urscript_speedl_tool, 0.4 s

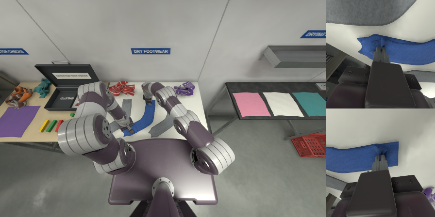R -113 811 515, 0 100 1, 4 -1 100, 3. L -257 811 283, 0 100 -1, 86 0 51, 3. Base. Head 0 60. Camera 1694, 0 87 50, 100 0 0

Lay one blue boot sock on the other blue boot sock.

speedl(in_tool([0.000, 0.003, 0.010, 0.01, 0.00, 0.00]), a=5) # right
rq_move(205) # right
speedl(in_tool([0.000, 0.000, 0.013, 0.00, 0.00, 0.00]), a=5) # left
rq_move(205) # left
set_base([0.000, 0.000, 0.000])
set_head([0.00, 0.00])
